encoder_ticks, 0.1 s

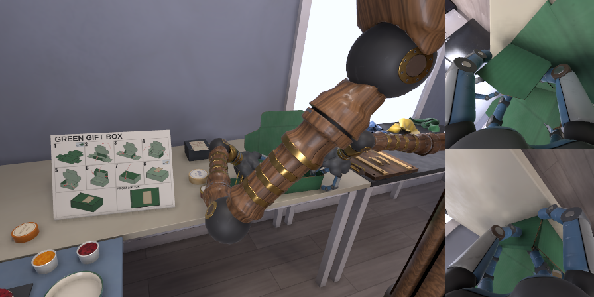R joints 62 49 -127 132 3 -89 -12, 509 -95 57, 57 2 -82, -3 100 0, 7, tips 0 -7 176, 64 0 179, -1 20 178, -74 -4 181. L joints 77 35 -94 96 88 -79 -78, 562 132 49, -5 -82 -58, 4 58 -82, 51, tips 0 40 179, 89 0 183, 0 -30 179, -109 3 176. Torso joints 397. Base. Camera -239 662 632, 84 -32 -44, -34 -94 4
2748,2601,606,3548,2084,1032,1916,7,0,-7,176,64,0,179,-1,20,178,-74,-4,181,2924,2445,981,3144,3050,1151,1158,51,0,40,179,89,0,183,0,-30,179,-109,3,176,397,0,0,2048

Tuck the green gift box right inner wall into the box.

2747,2602,610,3546,2094,1032,1911,0,0,-6,175,64,0,179,0,16,175,-71,-2,182,2924,2441,980,3139,3051,1152,1151,69,0,60,180,85,0,184,0,-30,179,-101,-3,181,396,0,0,2048
